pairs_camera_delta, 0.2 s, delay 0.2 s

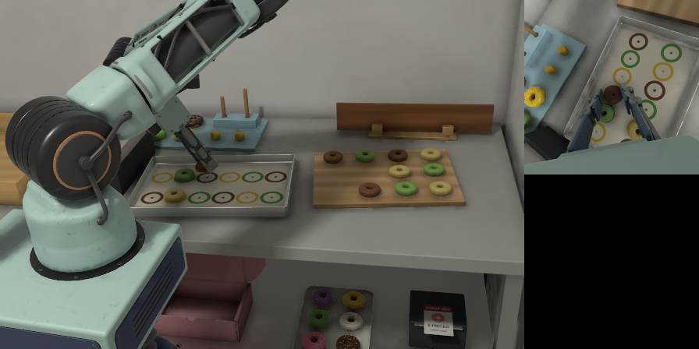R -125 -35 1341, 46 62 64, 53 38 -76, 38. Camera 664, -8 -87 -49

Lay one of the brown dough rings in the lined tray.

position x=+1 y=+7 z=+6 rotation rx=+0.0 ry=-0.1 rz=+0.0 grip=-1
